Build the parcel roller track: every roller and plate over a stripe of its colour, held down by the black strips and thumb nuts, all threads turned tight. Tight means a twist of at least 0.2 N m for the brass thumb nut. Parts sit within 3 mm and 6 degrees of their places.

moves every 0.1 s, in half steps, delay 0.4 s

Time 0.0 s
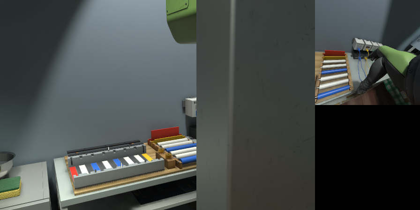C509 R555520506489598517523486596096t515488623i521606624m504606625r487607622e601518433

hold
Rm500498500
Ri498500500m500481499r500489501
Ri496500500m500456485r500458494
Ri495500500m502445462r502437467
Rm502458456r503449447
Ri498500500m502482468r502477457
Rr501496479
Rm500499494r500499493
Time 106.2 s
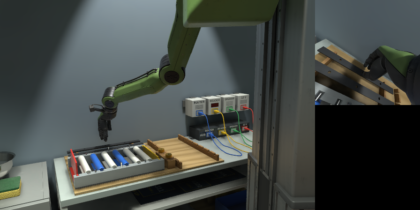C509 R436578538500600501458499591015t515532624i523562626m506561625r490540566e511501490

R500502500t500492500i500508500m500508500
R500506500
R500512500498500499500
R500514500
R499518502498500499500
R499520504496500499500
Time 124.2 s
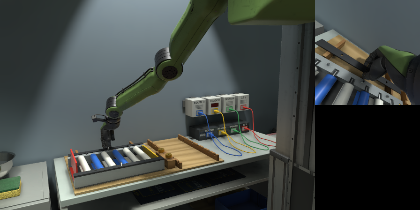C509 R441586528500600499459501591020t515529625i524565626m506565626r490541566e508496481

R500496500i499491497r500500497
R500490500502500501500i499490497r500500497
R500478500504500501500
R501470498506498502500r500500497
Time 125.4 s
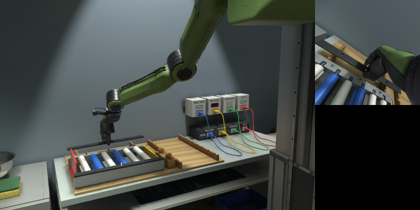C509 R442577523499600504458496590017t515531624i524563626m506563625r490542558e521498487

hold
hold
hold
hold
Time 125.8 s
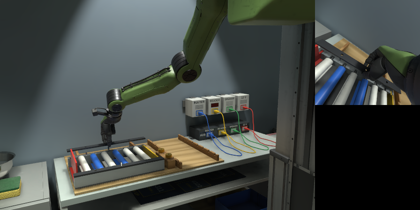C509 R444577517499600502458498591017t515531624i524563626m506563625r490543556e523500487

hold
R501502498
R501504498
R501506498497502501500
R501510498
R503512499498500499500
R503514499
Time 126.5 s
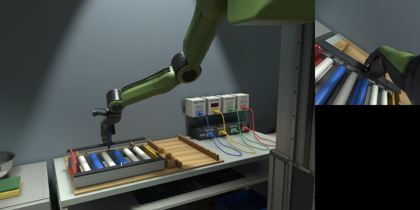C509 R444577517500600502458498591017t515531624i524563626m506563625r490543556e523500486

R500514500498500499500
R498514499498500499500
R500510500
R500506500
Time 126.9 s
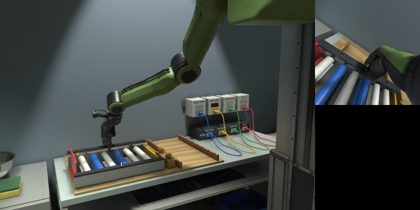C509 R444580517499600500459499591017t515531624i524563626m506563625r490543556e523500485

R500504500
R501502498500500500500
hold
R500498500
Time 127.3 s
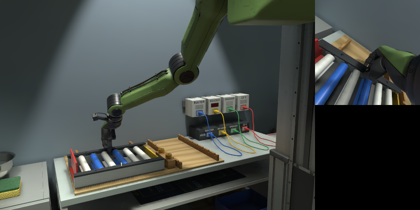C509 R444583517500600499459501591017t515531624i524563626m506563625r490543556e521501484

hold
Rt501518494i498489496r500501500
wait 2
R500502500t501509498i499495499m500495499
R500504500t501500500i501500500m500500501r500499500
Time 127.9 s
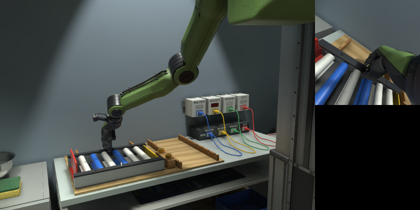C509 R444583517500600499459501591017t515531624i524563626m506563625r490543556e521501483

Rt500499500i500502500m500502500
R501500498500500500500t500498500i500503500m500503500
Rt500497500i500504500m500504499
hold
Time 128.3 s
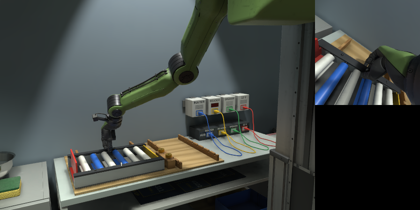C509 R444583517500600499459501591017t514531624i523563625m506563625r490544556e520501483

R500494500r500499503
R500486500502500501500r500499505
R500472500504500501500r500499505
R501464498506500502500r500499506
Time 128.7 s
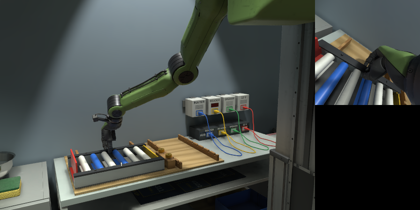C509 R444584517500600499459501591023t515528625i524566626m506566626r490543556e520501483

R501466498r500499505
R503474499504500501500r500499504
R501486498
hold
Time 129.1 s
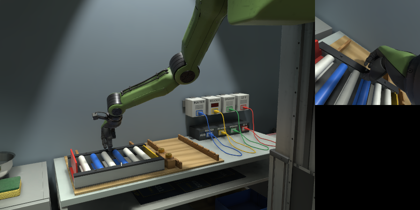C509 R444580517500600500459500591027t515526625i524568626m506568625r490541560e522500485

hold
hold
Rt500496501i499505501m500496498
Rt500484502i497518502m499484486
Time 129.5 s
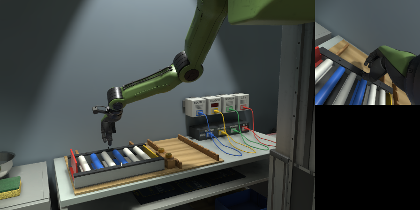C509 R445575517498600503459497591027t515526625i524568626m506568625r490540566e525499488

Rt500471501i495528501m499477469
Rt501468498i496531497m500481458
Rt501476496i494520496m501492466
Rm501498483
Rm501499494
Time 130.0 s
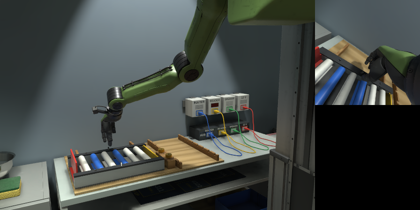C509 R445575517498600503459497591036t514517626i522580628m505557616r490540566e525499488

Rm500500497
R503500499t500504501i500496501
R514500496500502500500t500512501i500488501
R530500492500506500500t500513501i500488501
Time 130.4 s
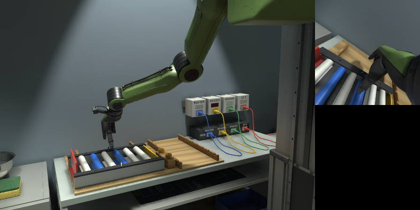C509 R445575517498600503459497591070t515488623i516604624m506543577r490540566e525499488

R557500484500510500500t500513500i500491499
R580502477498514499500t499512500i499491499
R597502472498518499500t499513500i499488500
R604502469498522499500t500514500i500487500
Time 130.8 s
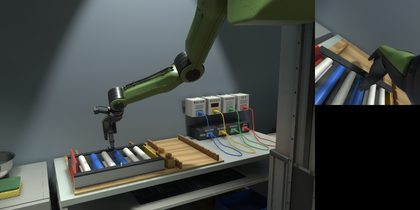C509 R447575516498600503460497592059t515496624i516595626m506543575r490540566e526499488

R605504467498524499500t500511500i500488500
R604504469496526499500t500501500i500497500
R606506469496528499500t501507499i501492499m500500498r500500498
R606506469498530499500t500502500i500498500m501500500r500500501
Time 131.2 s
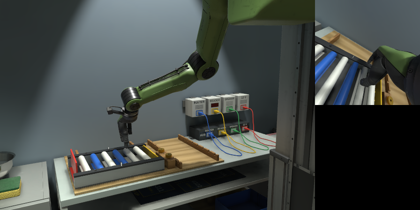C509 R465575511499600502471498596037t515511624i515582625m506543575r490540566e539498493

R601504472498530499500t500503500i500498500r500500501
R590502474499528497500t500504500i500495500m500501500r500500501
R564502480499522497500t500499500i500501500m499500500
R541502487501514498500t500500501i500501500
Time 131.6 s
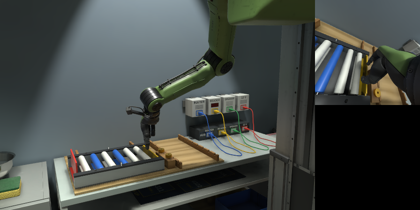C509 R488575505499600500491500600024t515519624i516573625m506543574r490540565e554495496

R519502494500506500500t500499500
R505502498500502500500
hold
hold
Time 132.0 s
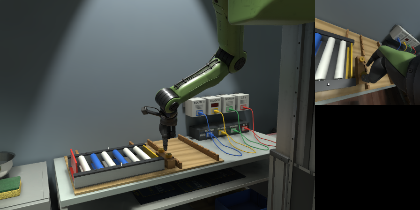C509 R505575500500600500510500600021t515522624i515571625m506544574r490540566e565493496

R501500498
hold
hold
hold
